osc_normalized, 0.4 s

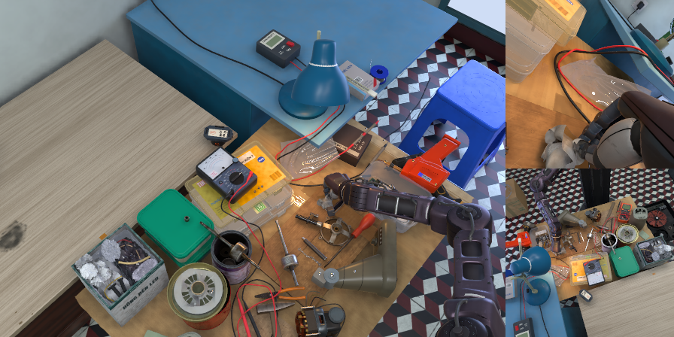R 509 -477 23, 6 -7 -100, 88 -46 9, 0, tips 11 38 102, 17 45 105, 3 46 104, -10 40 102, -24 42 92. Camera 246 240 1244, 33 -44 -84, -76 -65 4

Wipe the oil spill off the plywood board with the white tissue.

[0.000, 0.000, 0.000, 0.000, 0.000, 0.000, 0.99, 0.000, 0.000, 0.000, 0.000, 0.000, 0.000, 0.000, 0.000, 0.000, 0.000, 0.000, 0.000, 0.000, 0.000, 0.000]
